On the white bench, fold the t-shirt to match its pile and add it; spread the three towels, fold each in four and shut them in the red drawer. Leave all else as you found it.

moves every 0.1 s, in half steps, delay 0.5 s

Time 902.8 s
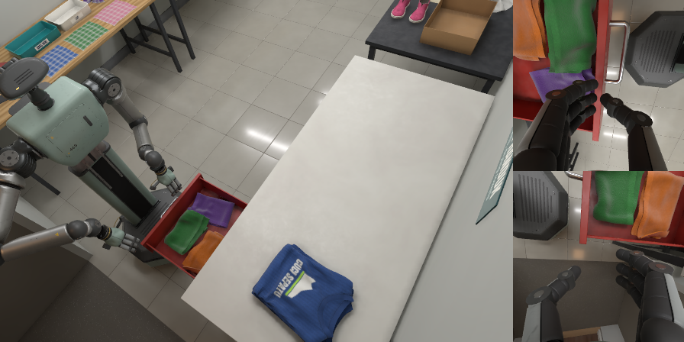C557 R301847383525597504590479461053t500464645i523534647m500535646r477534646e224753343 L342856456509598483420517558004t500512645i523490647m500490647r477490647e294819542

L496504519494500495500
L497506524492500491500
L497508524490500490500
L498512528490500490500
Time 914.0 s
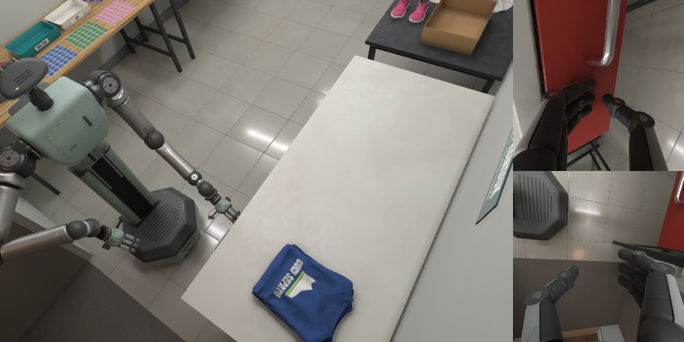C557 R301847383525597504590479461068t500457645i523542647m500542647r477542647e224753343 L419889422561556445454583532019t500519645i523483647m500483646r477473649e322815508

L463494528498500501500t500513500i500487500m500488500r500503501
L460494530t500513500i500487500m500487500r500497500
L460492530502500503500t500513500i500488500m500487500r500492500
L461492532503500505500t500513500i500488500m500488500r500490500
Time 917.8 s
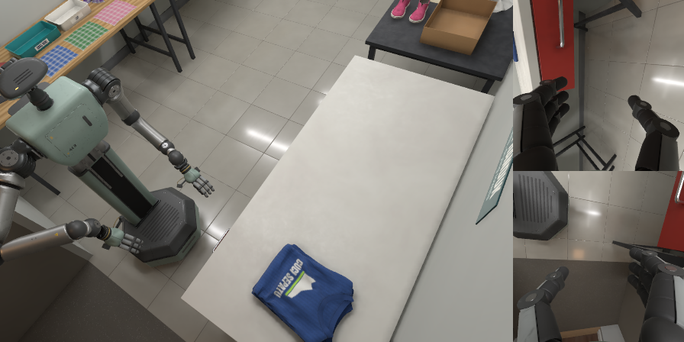C557 R301847383525597504590479461092t500444645i523554647m500554647r477554647e224753343 L378877461551570450444571541092t500556645i523446647m500446647r477446647e283815550

hold
hold
hold
hold
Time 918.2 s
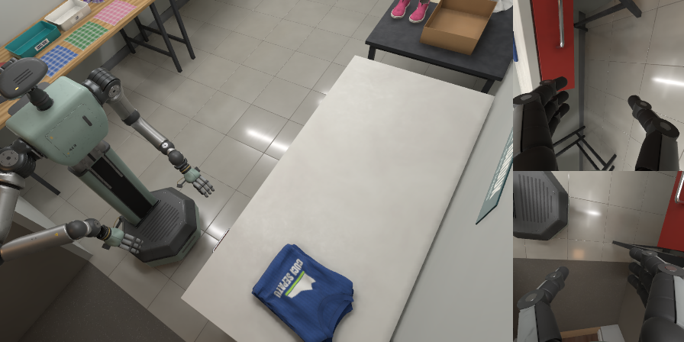C557 R301847383525597504590479461092t500444645i523554647m500554647r477554647e224753343 L378877461551570450444571541092t500556645i523446647m500446647r477446647e283815550

done
